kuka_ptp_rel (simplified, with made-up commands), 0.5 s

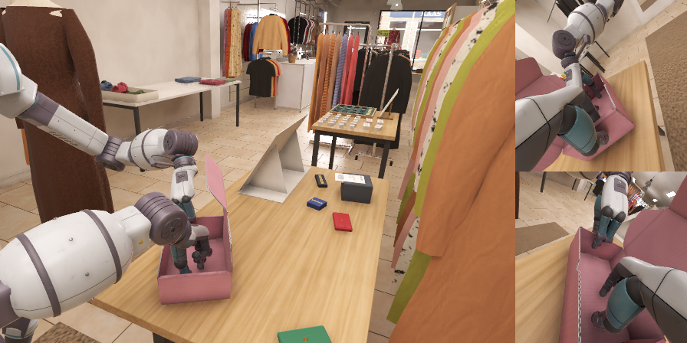R joints 81 42 -63 98 74 -56 -26, 738 -80 26, 9 -1 -100, 34 94 2, 20, tips 21 29 153, 22 86 154, 8 54 93. L joints 61 35 -35 107 68 -70 -42, 695 74 64, 22 -8 -97, -16 98 -12, 0, tips 23 -45 151, 25 -68 153, 9 -56 79. Torso joints 417. Base. Camera 885 -743 581, 0 92 -38, 100 1 4

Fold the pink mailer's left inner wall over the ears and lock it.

R: GRIP(19.4)
R: SET_index({index_x -0.9, index_y 1.8, index_z 1.3})
L: PTP_REL {A1 -2.82, A2 0.43, A3 2.54, A4 0.02, A5 3.26, A6 3.96, A7 -2.97}
